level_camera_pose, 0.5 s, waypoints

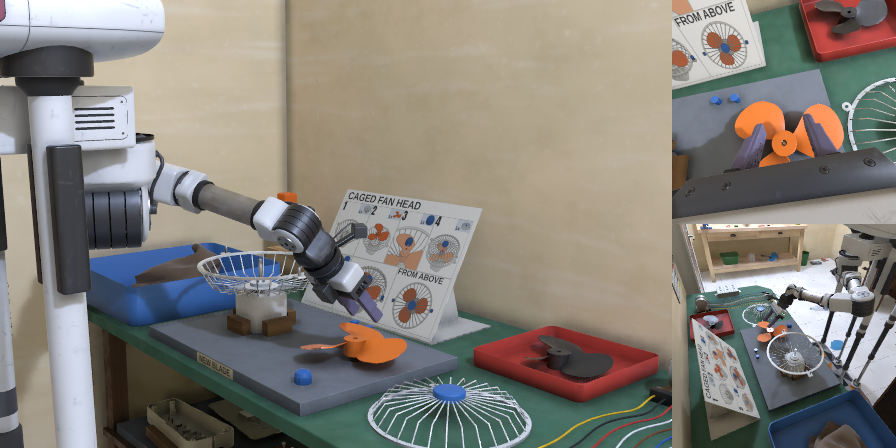R 50 413 1455, 51 76 41, 64 -2 -77, 53. Base. Camera 530, 0 17 99, 100 0 0
R512603614551576541564498423053 B500500500

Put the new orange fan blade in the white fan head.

R509605613551576540564497423053
